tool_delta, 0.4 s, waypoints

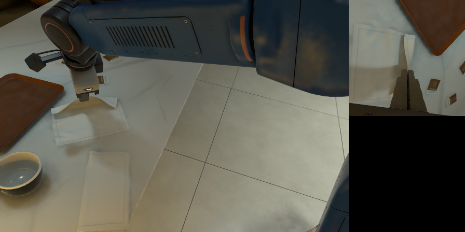R -202 459 569, -18 90 39, -38 -43 82, 2. Camera 1270, 5 67 74, 100 -8 0

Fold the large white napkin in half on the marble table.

R502474497532500500503
